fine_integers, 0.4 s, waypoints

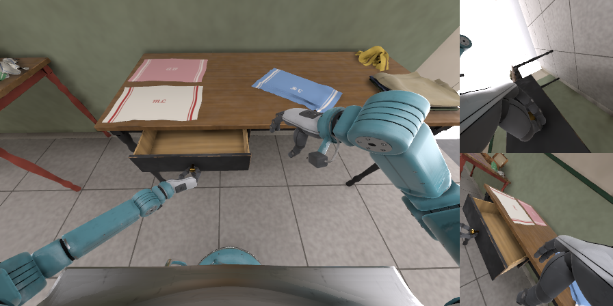R 443 -148 950, 14 7 -99, 90 40 16, 72, tips 15 3 124, 21 91 126, 4 90 125. L 495 162 689, 93 -4 -37, 5 100 1, 0, tips 9 -39 121, 20 -38 119, 8 -52 124. Base. Head 0 55. Camera 170 0 1279, 57 0 -82, 0 -100 0
44289,-14832,94987,16586,25613,2119,7203,1481,333,12434,2121,9071,12563,377,9001,12500,49492,16235,68862,536,19454,-236,0,898,-3899,12105,1991,-3834,11859,800,-5167,12364,0,0,0,-13,9596

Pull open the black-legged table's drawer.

44308,-14850,94980,16587,25612,2116,7168,1522,260,12490,2122,9053,12565,380,9007,12495,47934,16421,68015,688,19793,-172,0,1911,-6778,10710,1866,-3022,11345,526,-3987,11805,-11,1,1,-13,9593
